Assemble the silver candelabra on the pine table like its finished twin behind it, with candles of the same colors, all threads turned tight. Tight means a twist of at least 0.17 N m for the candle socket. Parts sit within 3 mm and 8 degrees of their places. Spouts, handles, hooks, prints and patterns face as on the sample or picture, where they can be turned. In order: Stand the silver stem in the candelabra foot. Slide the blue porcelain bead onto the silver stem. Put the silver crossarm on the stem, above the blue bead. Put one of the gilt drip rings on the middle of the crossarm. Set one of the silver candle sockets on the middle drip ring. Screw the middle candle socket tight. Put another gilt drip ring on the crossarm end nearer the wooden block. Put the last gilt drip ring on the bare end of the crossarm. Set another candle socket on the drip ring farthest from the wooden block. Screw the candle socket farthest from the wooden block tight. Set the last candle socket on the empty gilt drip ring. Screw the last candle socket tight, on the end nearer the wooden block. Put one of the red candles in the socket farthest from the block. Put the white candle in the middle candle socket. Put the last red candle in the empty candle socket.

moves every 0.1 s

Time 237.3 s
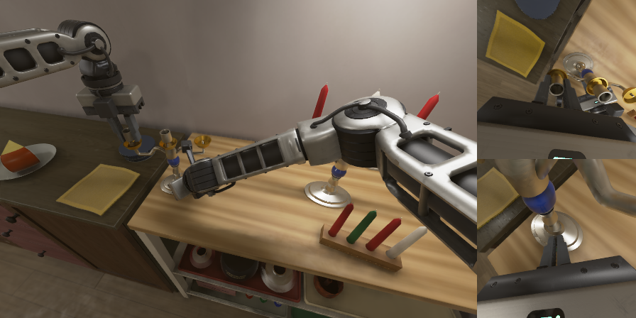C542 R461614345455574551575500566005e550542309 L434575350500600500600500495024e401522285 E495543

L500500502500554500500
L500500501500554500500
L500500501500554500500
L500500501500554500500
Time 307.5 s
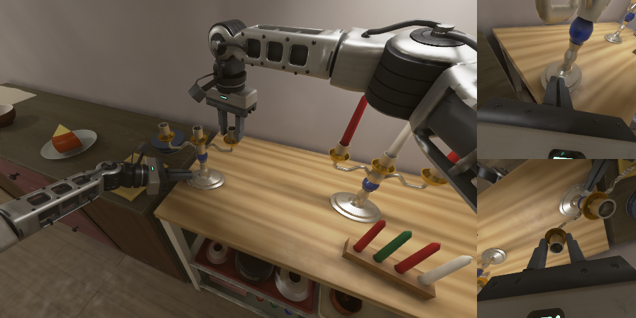C542 R498576354500600501412500548036e555521309 L464615356583540538541500409003e398569270 E495543

R500500501500448500500
R500500501500461500500
R500501501499475499500
R500501500499481499500
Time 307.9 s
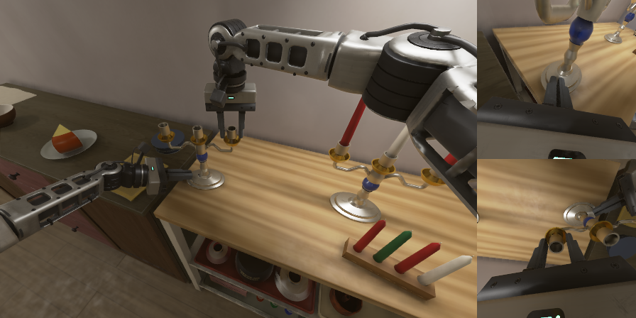C542 R498576354500600500400500496036e555522310 L464615356583540538541500409003e398569270 E495543

R499501500500482500500
R500501501500482500500
R500501501500480500500
R500501501500468500500
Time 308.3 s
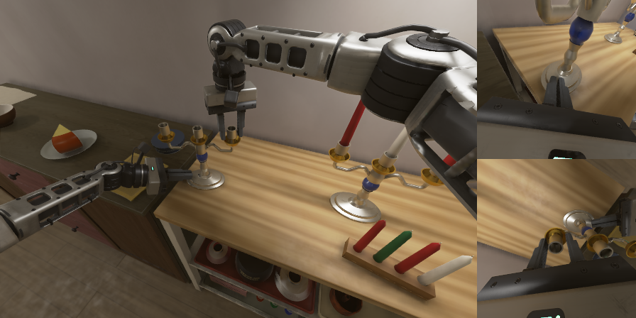C542 R498576354500600500406500465036e555523310 L464615356583540538541500409003e398569270 E495543

R500500501500458500500
R500500501500470500500
R500501500500489500500
hold
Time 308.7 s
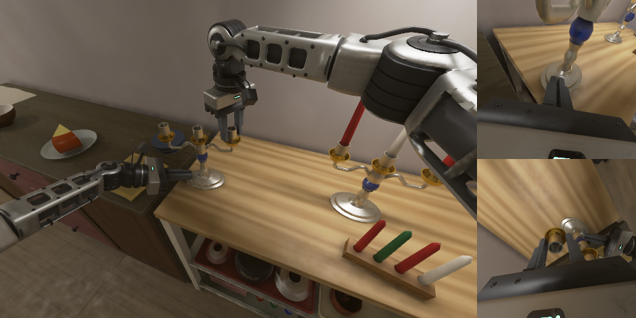C542 R498576354500600500424500435036e555523310 L464615356584540538541500409003e398569270 E495543

hold
R500500501500523500464 L502508499
R500500501500546500500 L502509499
R500500501500553500500e500495499 L502510499
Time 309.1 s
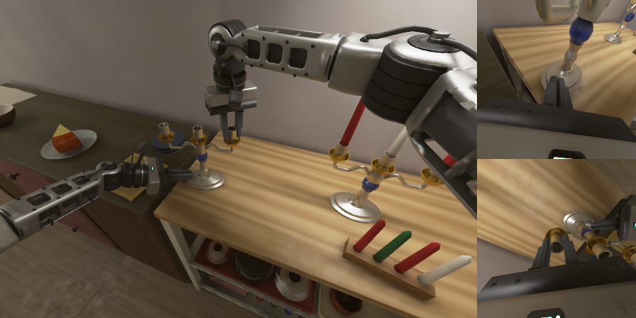C542 R498576354500600500404500474024e555523310 L464615356584539538541500409003e398569270 E495543

R499501501500554500500 L502511499
R499501501500554500500
R499501501500554500500
R499501501500554500500
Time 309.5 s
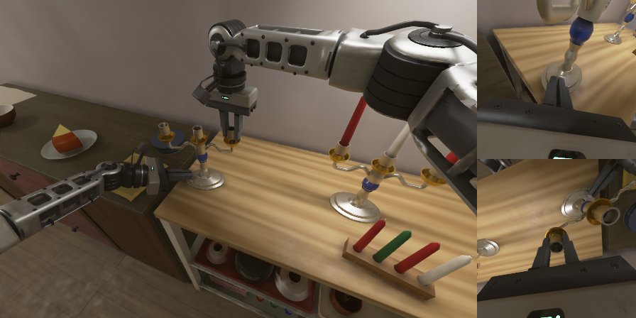C542 R498576354500600500415500552024e555521310 L464615356584539538541500409003e399569270 E495543

R499501501500554500500
R499501501500554500500
R499501501500552501500
R499500501500539500500
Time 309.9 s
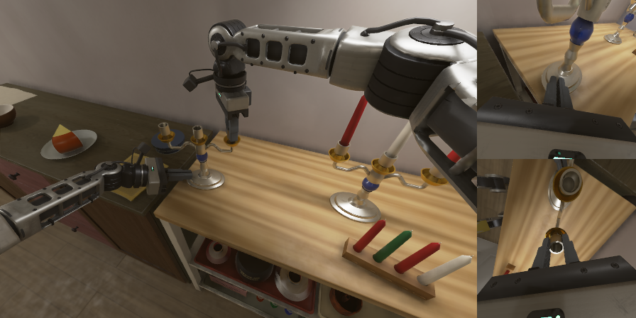C542 R498576354500600500476500597024e555521310 L464615356584539538541500409003e399569270 E495543

R499500501500525500500
R499500501500519501500
R499500501500518500500e499495499
R499500501500518500500
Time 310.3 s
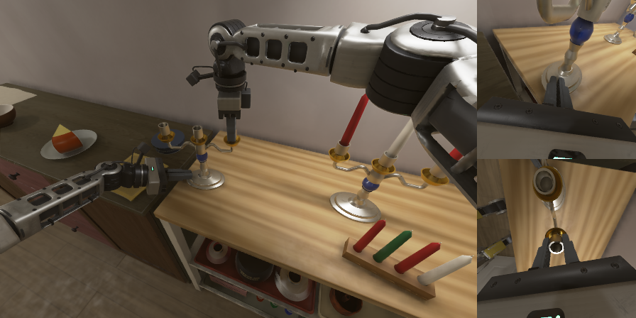C542 R498576354500600500506500600024e554520309 L464615356584539538541500409003e399569270 E495543

R499500501500520500500
R499500501500533500500
R499500501500544500500
R499500501500539500500
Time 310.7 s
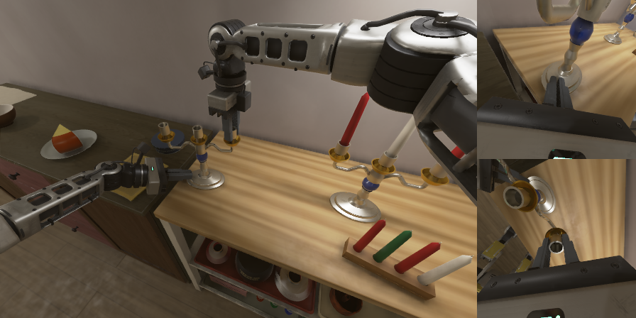C542 R498576354500600500555500583024e554519309 L464615356584539538541500409003e399569270 E495543

R499500501500528500500
R499500501500523500500
R499500501500521500500
R499500501500516500500
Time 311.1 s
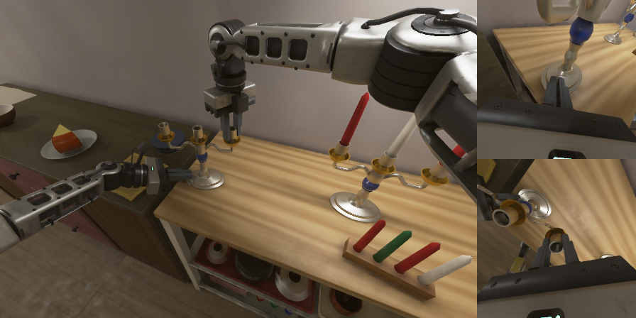C542 R498576354500600500580500560024e554518309 L464615356584539538541500409003e399569270 E495543

R499500501500510500500
R499500501500508500500
R499500501500507500500
R499500501500507500500
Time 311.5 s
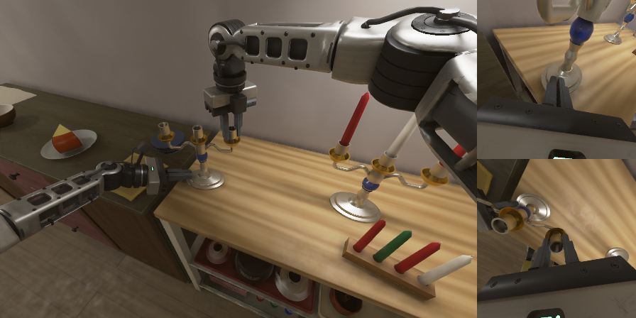C542 R498576354500600500587500549024e554518309 L464615356584539538541500409003e399569270 E495543

R499500501500508500500
R499500501500513500500
R499500501500519500500
R499500501500521500500
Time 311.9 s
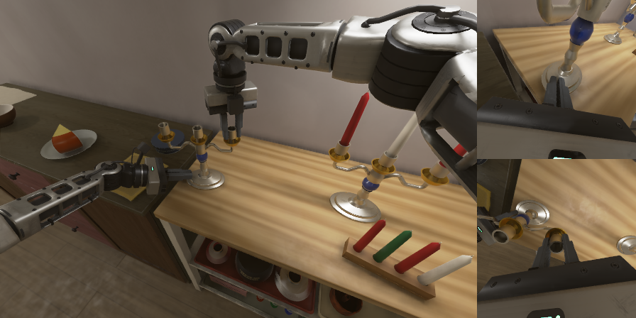C542 R498576354500600500595500531024e554518309 L464615356584539538541500409003e399569270 E495543

R499500501500522500500
R499500501500522500500
R499500501500522500500
R499500501500522500500
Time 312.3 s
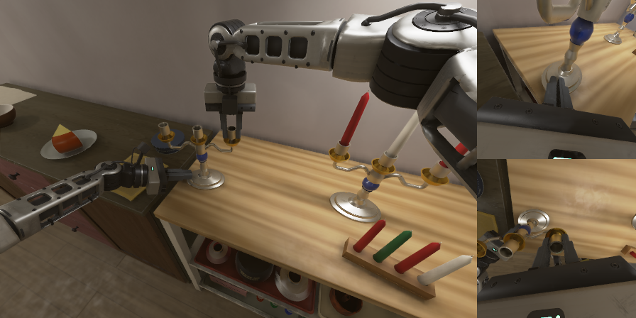C542 R498576354500600500600500494024e554517309 L464615356584539538541500409003e399569270 E495543

R499500501500522500500
R499500501500521500500
R499500501500522500500
R499500501500522500500
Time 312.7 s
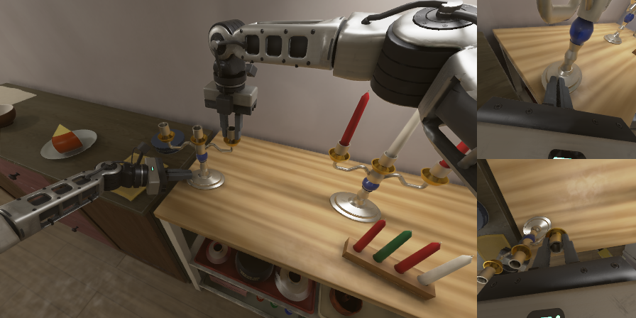C542 R498576354500600500592500461024e554516309 L464615356584539538541500409003e399569270 E495543

R499500501500521500500
R499500501500516500500
R500501501500500500500 L500501501500500500500
hold
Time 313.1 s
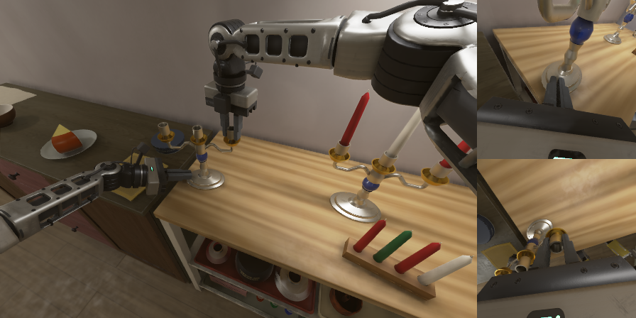C543 R498576354500600500587500450024e554516308 L464615356584539538541500409003e398569270 E495543

hold
hold
hold
L500502500
L500506500
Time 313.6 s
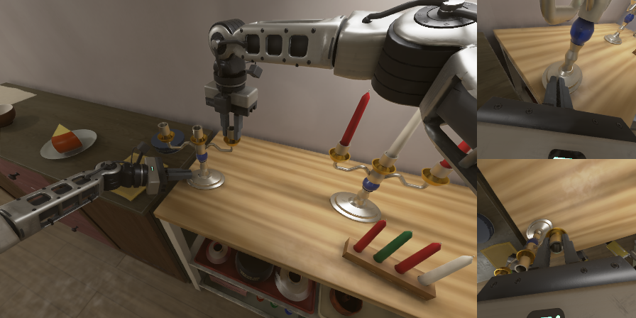C543 R498576354500600500587500450024e554516308 L464615356584539538541500409003e399569270 E495543

R500500500500500500500 L500511499
R500500500500507500500 L501512498
R499500500500514500500
R499500501500512500500
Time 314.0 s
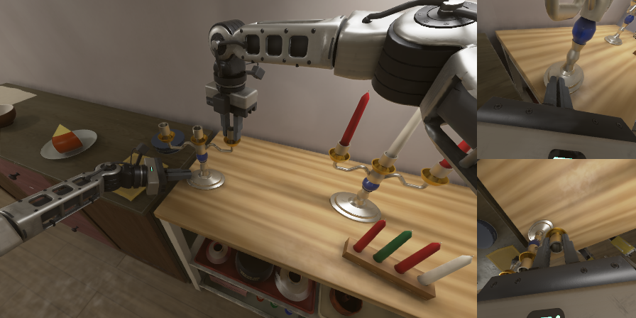C542 R498576354500600500581500441024e554516309 L464615357584537539542501409003e399570270 E495543

hold
hold
R500500502500502500512
hold
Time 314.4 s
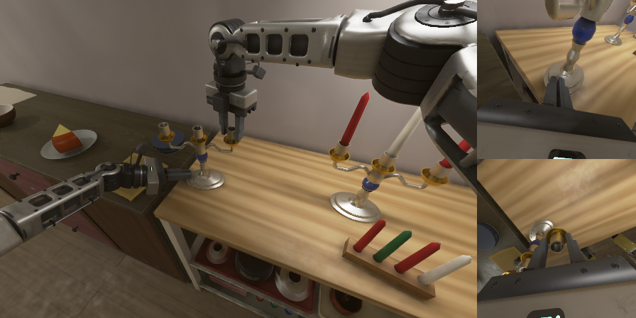C542 R498576354500600500580500440035e554516309 L464615357584537539542501409003e399570270 E495543

R500502501
hold
R500500501 L502510497
R500493501 L498504495
R500484501 L493496492
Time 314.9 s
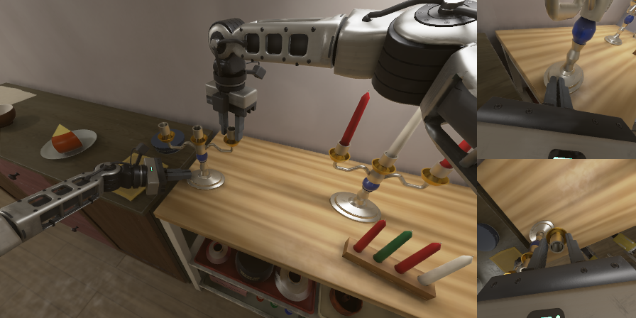C543 R498575353500600500579500439036e554515308 L463615356584538539541501409003e399570269 E495543

R501474501 L492478487498500503500
R503468501502498499500 L496460484498499504500
R506469503506495497500 L505455482497498504500
R509471505510491495500 L512455481497497505500
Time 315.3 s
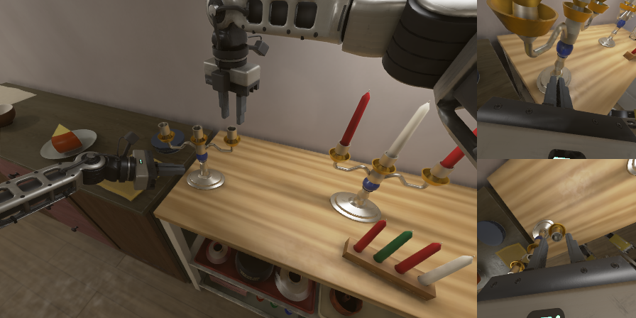C543 R499562354502600504581501442036e554509306 L462601349581543539543500410003e388559265 E495543

R511472505512489495500 L517455480496497506500
R512472506513490495500 L521457479495497507500
R511472506512490495500 L527465479493496509500
R511473506511490495500 L531474480492496510500
